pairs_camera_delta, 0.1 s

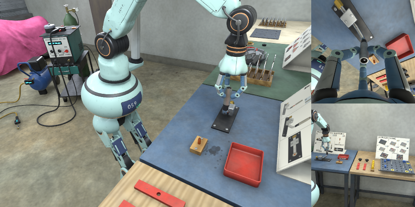R 263 -37 702, 4 84 55, -15 55 -82, 18, tips 0 -16 146, 17 10 146, -14 8 146. Base. Camera 518, -4 -83 -55

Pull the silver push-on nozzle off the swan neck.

position x=+0 y=-9 z=-6 grip=-15 thumb thumb_x=+0 thumb_y=+18 thumb_z=-8 index index_x=-21 index_y=-12 index_z=-12 middle middle_x=+19 middle_y=-11 middle_z=-13 | base forward=+0 left=+0 turn_left=+0.0
